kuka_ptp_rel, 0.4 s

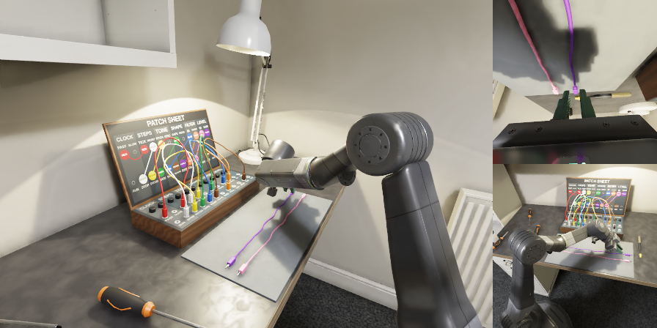R joints 2 39 71 -44 55 -100, 700 -191 787, 33 -58 -75, 87 50 0, 17. Torso joints 135. Camera 66 427 1183, 78 -52 -33, -54 -84 5

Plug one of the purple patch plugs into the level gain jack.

PTP_REL {A1 0.58, A2 0.77, A3 -0.77, A4 -0.46, A5 -0.28, A6 0.23}
GRIP(19.8)
